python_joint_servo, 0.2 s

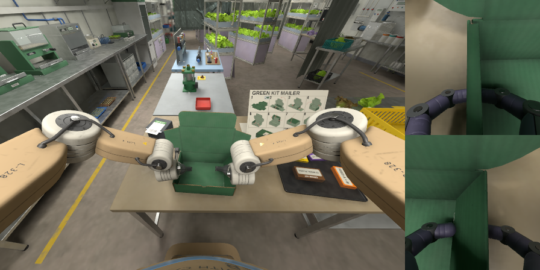R joints 85 7 -119 97 -63 -45 -86, 452 -128 27, 58 -4 -82, -7 -100 0, 31, tips 0 -29 130, 0 19 131. L joints 84 6 -121 90 -53 -41 -101, 467 112 10, 55 -1 -83, -4 -100 -2, 4, tips 0 13 130, 0 -7 131. Torso joints 523. Base. Head 0 44. Camera 100 0 596, 72 0 -70, 0 -100 0
right.servo_j([1.476, 0.114, -2.085, 1.687, -1.102, -0.784, -1.493])
right.gripper.move(0.031)
right.move_thumb(0.000, -0.029, 0.130)
right.move_index(0.000, 0.019, 0.131)
left.servo_j([1.457, 0.109, -2.111, 1.578, -0.926, -0.714, -1.761])
left.gripper.move(0.004)
left.move_thumb(0.000, 0.013, 0.130)
left.move_index(0.000, -0.007, 0.131)
torso.move(0.523)
base.move(0.000, 0.000, 0.000)
head.move(0.001, 0.769)

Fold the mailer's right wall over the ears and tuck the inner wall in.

right.servo_j([1.473, 0.125, -2.093, 1.688, -1.086, -0.787, -1.507])
right.gripper.move(0.027)
right.move_thumb(0.000, -0.028, 0.130)
right.move_index(0.000, 0.017, 0.131)
left.servo_j([1.436, 0.099, -2.133, 1.570, -0.901, -0.762, -1.761])
left.gripper.move(0.000)
left.move_thumb(0.000, 0.002, 0.122)
left.move_index(0.000, 0.013, 0.117)
head.move(-0.002, 0.768)
